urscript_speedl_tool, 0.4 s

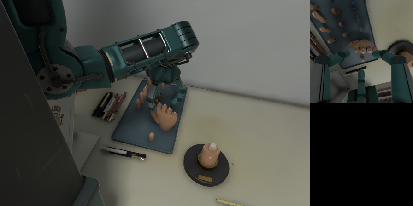R 35 414 472, 1 100 0, 44 -1 -90, 65, tips 0 -41 152, 35 20 152, -35 20 152. Base. Camera 553, 2 67 74, 100 -3 0

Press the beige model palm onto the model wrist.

speedl(in_tool([0.000, -0.003, 0.012, 0.00, 0.00, -0.01]), a=5)
rq_move(143)
set_thumb([0.000, 0.000, 0.000])
set_index([0.000, 0.000, 0.000])
set_middle([0.000, 0.000, 0.000])
set_base([0.000, 0.000, 0.000])
